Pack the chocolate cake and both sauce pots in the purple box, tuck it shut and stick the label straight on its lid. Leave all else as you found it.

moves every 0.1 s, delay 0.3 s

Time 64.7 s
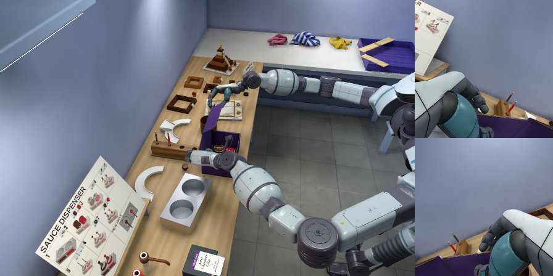C541 R503750608455557432417500555028t522534653i530582654m506582654e664738637 L483751518487557581599499517028t521466653i529418654m506418654e576712381

hold
L501500500
L501499499
hold
hold
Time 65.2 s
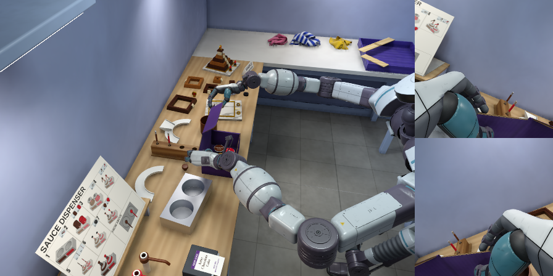C541 R503750608456557431416501554028t522534653i530582654m506582654e664738637 L483751518487557581599499517028t521466653i529417654m506418654e576712381

hold
Ri500499500m500499500 Lt500497500i500501500m500501500
Rt500503500i500496500m500495500 Lt500494500i500504500m500504500
hold
Ri500496500m500495500 Lt500495500i500504500m500504500
Rt500503500i500496500m500495500 Lt500495500i500504500m500504500
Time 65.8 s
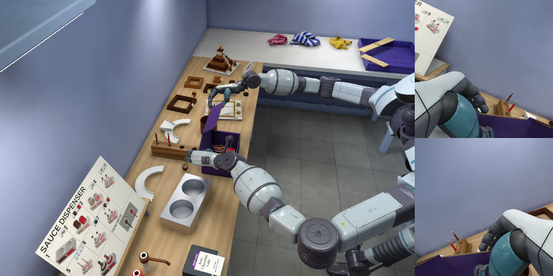C541 R503750608456557431416501554027t522534653i530581654m506582654e664738637 L483751518487557581599499517027t522465653i529418654m506418654e576712380

Ri500496500m500495500 Lt500495500i500504500m500504500
Rt499503500i500496500m500495500 Lt500495500i500504500m500505500
Rt499503500i500495500m500495500 Lt500495500i500504500m500505500
Ri500495500m500495500 Lt500495500i500504500m500505500
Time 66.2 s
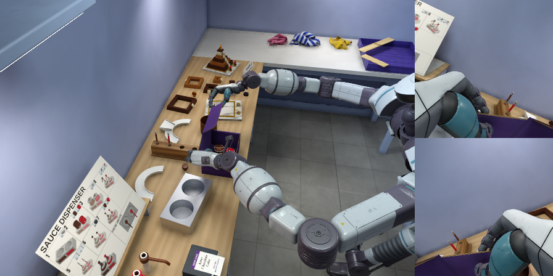C541 R503750608456557431416501554018t522538653i530576654m506575654e664738637 L483751518487557581599499517015t522458654i529423654m506423654e576712381

Rt500503501i500495500m500495500 Lt500497500i501505500m500505500
Rt500503501i500495500m500501500 Lt500500499i501505500m500499500
Rt500504500i500495500 Li500505500m500499499
Rt500506500i500496500 Li500505500
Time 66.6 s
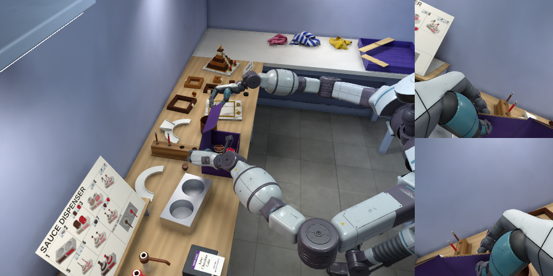C541 R503750608456557431416501554009t521541653i530570655m506570655e664738637 L483751518487557581599499517006t522454654i529428655m506428655e576712381

Rt500506500 Lt500496499i500501499m500502499
Rt500501500m500499500 Lt500492498i500502498m500504499
Rt500503499i500496499m500497499 Lt501489497i500503498m500505499
Rt501507497i500493497m500495498 Lt501489497i499505498
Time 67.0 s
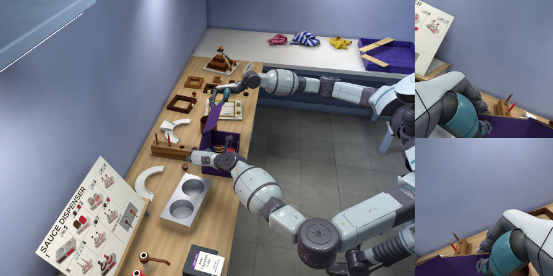C541 R503750608456557431416501554003t521545654i530566655m506571655e664738637 L484751518487557581599499517004t522455653i530433655m506427654e576712381

Rt501511496i500492497
L500500500500499500500
Rt501511497i499493498m501496499
R501499500500501500500 Li500504499m500505498
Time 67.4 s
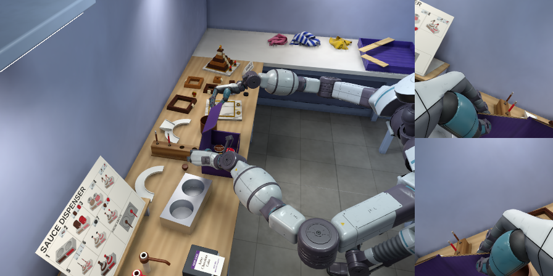C541 R503750608456557431416501554001t521546653i530564655m505570654e664738637 L484751518487557581599499517001t521452653i530434654m506428655e576712381

R505500498501503500500i499492497 L505502500500497500500
R509501495501506500500 L511502501499494500500
R516501490500510500500e521496508 L519503502499489500500
R521502485500514501500 L525504505500485500500
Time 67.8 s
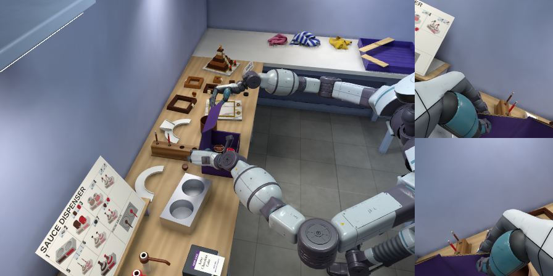C541 R504750608455558432417500555000t521546653i530564655m506569655e664738637 L484751518486557581598500518001t521452653i529434654m506428655e576712381

R523502480500516501500 L529503509500483501500e499518513
R522502475499517500500 L530503513500482500500e495515521
R518501473499517500500 L529503517500482500500e492514530
R515502471500517500500 L527503520500482500500t501493498i500507498e491513537
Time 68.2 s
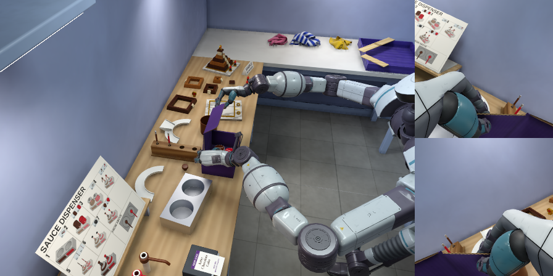C541 R511751605444558441428499569000t521547653i530565655m506569655e672737640 L491751518471558576594500535000t521451653i529433654m505429654e578718381

R510502469500518500500m499500500 L524502524500482500500e490512545
R507502469500518500500m500499499 L521503526500482500500i500506497m500501499e490512551
R506505470500516500500e478525480 L519506525499484499500e493512551
R506508473500513500500 L518509522499486499500e496512546
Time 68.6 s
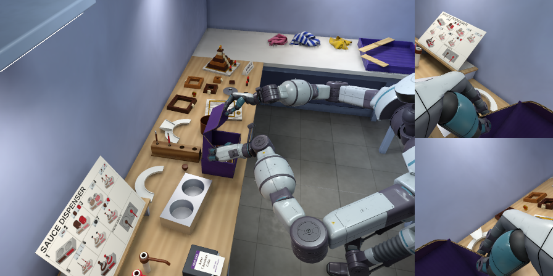C541 R519751595430558458448499586000t522546654i530566655m506566654e676745638 L502752524451557566581500559000t522451653i530431655m506432653e575724391

R509513478500508499500 L519514515499491500500t498492498i500508498e502521532
R513520483500504499500 L519521508499496500500e508530516
R514525488 L518526502500499499500e511533505
R513527492 L515527500e514535500
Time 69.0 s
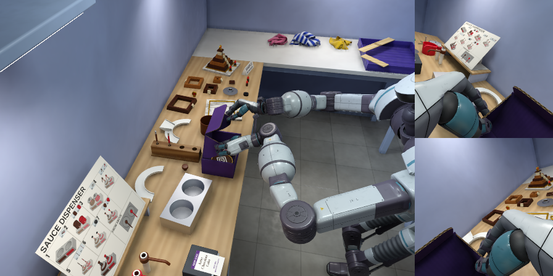C541 R522753586421557475470499595002t523545654i530569656m506566653e668756629 L510754533438557553565500576001t523452653i530428655m506432653e571729411

R511529496500497498500 L512528498500502499500e514530495
R508526499499496498500 L508526497500504500500e510518490
R505520501499495499500 L505520496499505500500e505508487
R503513502500494499500 L502513496499504499500e503503488
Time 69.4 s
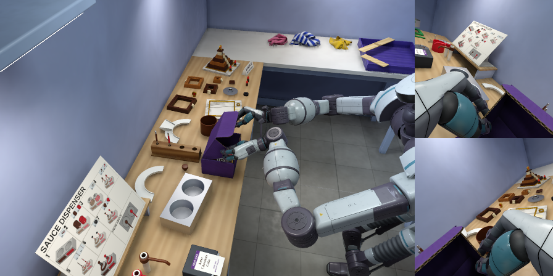C541 R529762583420556479473499596003t522544654i530570656m506566653e672761628 L517763532436557551563500578003t522453654i530426656m506432653e576743415

R500506501 L500506498500503499500
R499504500
hold
hold
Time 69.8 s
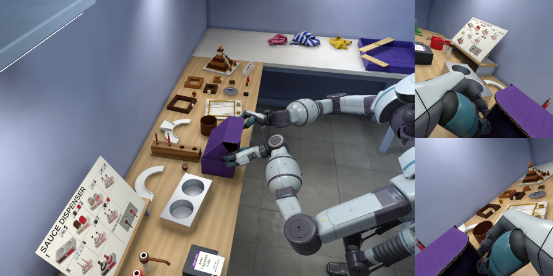C541 R531768584421556475468499595003t521544654i530569656m506566653e679761630 L519769530438557553566501575002t521453654i530428656m506432653e579748410

Rt500509497i499490497 L500502502
Rt500503499i500497499
Rt501500500i500501500
Rt501500500m500501500
Rt500499500i500501500m500502500
Ri500501500 Lt501491497
Rt499497499i500503499m500504500
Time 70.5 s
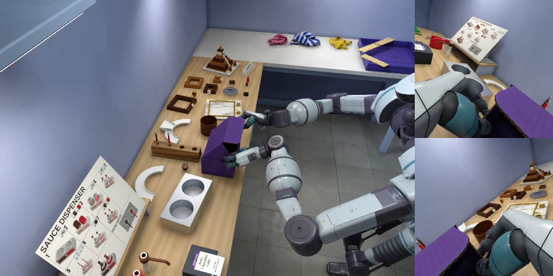C541 R531769584422557474468499595005t522543654i530571656m506566653e679760630 L519770530438557554566501575002t521453654i530427656m506432653e579748410

Rt499494499i500509499m500508500
Rt500493499i500515499m500511501
Rt500492500i500514498m500513502
R500500500t500491500i500508499m500513502
Rt500490500i500505500m500513501
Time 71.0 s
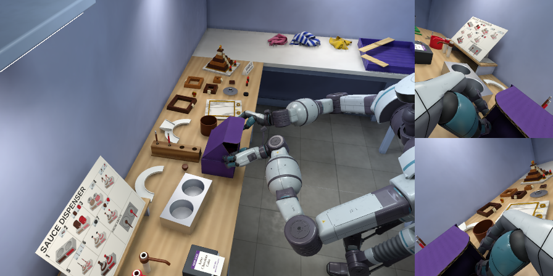C541 R531769583422557473467499594012t521540654i530575656m506570653e679760630 L519770530438557554566501575002t521453653i530428656m506432653e579748410

Rt500489500i500506500m500512500
Rt500488500i500509500m500512500
Rt500488500i500510500m500511500
Rt500492500i500508500
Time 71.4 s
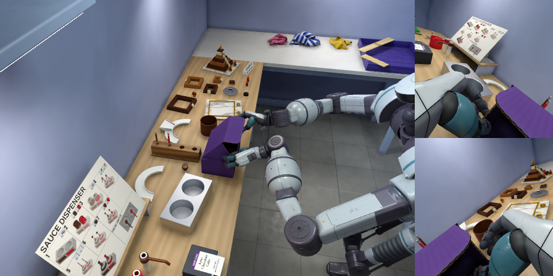C541 R531769583423557473467499594037t521530653i530588654m506586655e679760630 L519770530438557554566501575002t521453653i530428656m506432653e579748410

Rt500496500
hold
hold
hold
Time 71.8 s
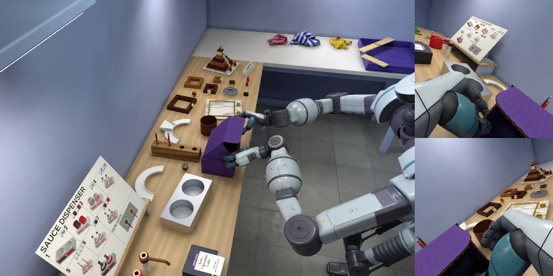C541 R531769583423557473467499594063t521516653i530599655m506600655e679760630 L519770530438557554566501575002t521453653i530428656m506432653e579748410

R502499501
R507495502 Lt502491497
R513490504
R518485507500499499500
R520481510501498498500
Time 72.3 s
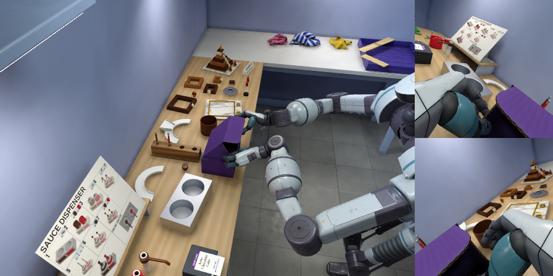C541 R532769584423557473467499594066t521515653i530601654m506601655e680760631 L519770530438557554566500575002t521453653i530428656m506432653e579748410

R517477515504494496500
R513475518507490493500e516456524
R509474521508488491500e513452523
R506473521509487490500e511456519
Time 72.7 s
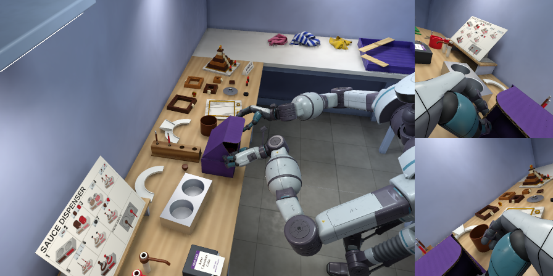C541 R540762587424559472465499594066t521515653i530601654m506601655e685754635 L519770530438557554566501575002t522453653i530428656m506432653e579748410

R501474514509487490500e501466512
R496476504509487490500
R490479493509487490500
R485481484509487490500
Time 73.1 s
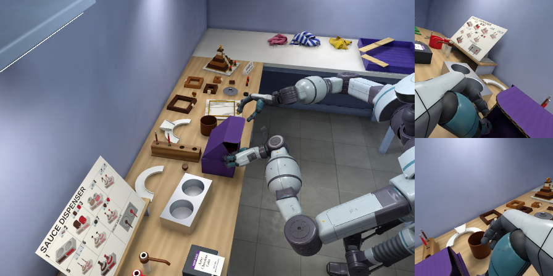C541 R544751596438572469448492585066t521515653i530601654m506601655e691736645 L519770530438557554566501575002t522453653i530428656m506432653e579748410

R482482480510487490500
R482483478510487490500
R483484478509487490500
R483487477509487490500
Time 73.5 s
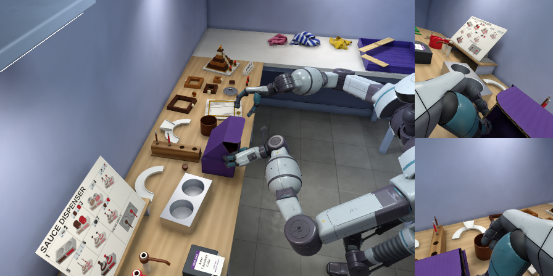C541 R540743591456584469431490572066t521515653i530601654m506601655e682730645 L519770530438557554566501575002t522453653i530428656m506432653e579748410

R484491474509487491500 Li499510496
R484496471509487490500
R485499469509487490500e458492483
R485500468510487491500e459491482
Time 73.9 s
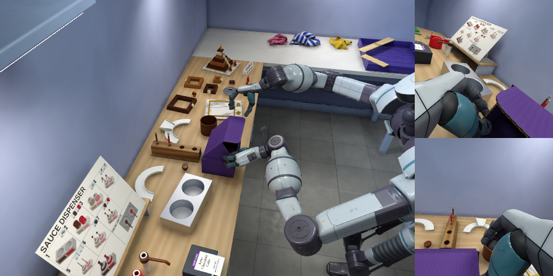C541 R534737581475594475417492555066t521515653i530601654m506601655e664730640 L519770530438557554566501575002t522453653i530428656m506432653e579748410

R486501468510487491500e460492480
R486503468509487490500e461493478
R488509472508489491500e468495480
R491517477507491493500e477498484
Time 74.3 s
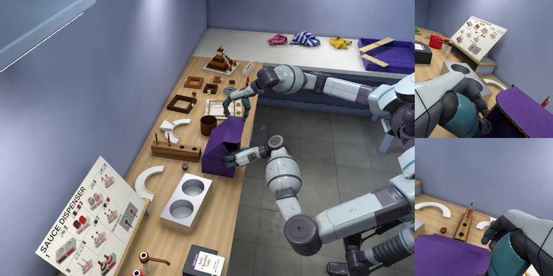C541 R528737568493599486407498536066t521515653i530601654m506601655e646727632 L519770530439557554566501575002t522453653i530429655m506432653e579748410

R494521485504493495500e487504489
R497520492502496497500e495507494
R499516498501498499500
R500510500
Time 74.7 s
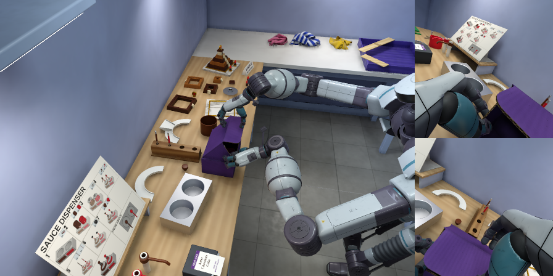C541 R525742557506600498403506521066t521515653i530601654m506601655e632725623 L519770530439557554566500575002t523453653i530429655m506432653e579748410

R501506500t500501500m500499500
hold
Rm499498500
Rt501502500i499499501
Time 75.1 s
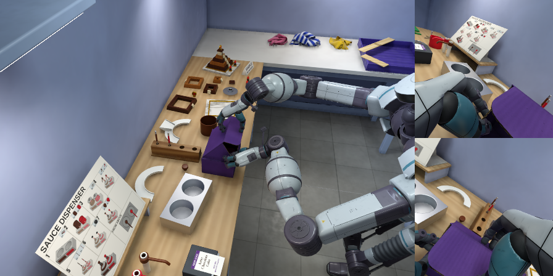C541 R524747556507600500402507519067t521515653i530601654m506602655e631727622 L519770530439558554566500575002t522453653i530429655m506432653e579748410

Lt500493498i500508498
Rm500497500 Lt500498499i500503499
Ri500498500 Lt500501500i500499500
Lm500499500
Li500499500m500498500
Lt500501500i500499500
Ri500499499 Lt500503500i500497500m500496500
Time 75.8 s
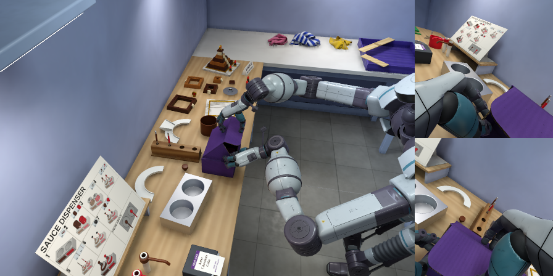C541 R524747556507600500402507518065t522516653i529601655m505601655e631727622 L519770530439558554567500575004t522455653i530428655m506432653e579748410

Lt500508500i500493500m500492501
Ri501499499 Lt500509499i500492499m500491501
Rt500501500 Lt500506500i500495500
Li500499500m500496501
hold
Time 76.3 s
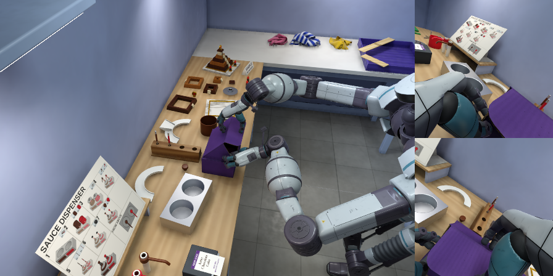C541 R524747556508600499402507519064t522516653i529600654m506600655e631727622 L519770531439558554567500574011t521458653i530424655m506428653e579748409

Rt499501500i500500501
L501500499
Rm501500500 L502499498
Rt500500499 L506494495
Ri499500500 L511489490
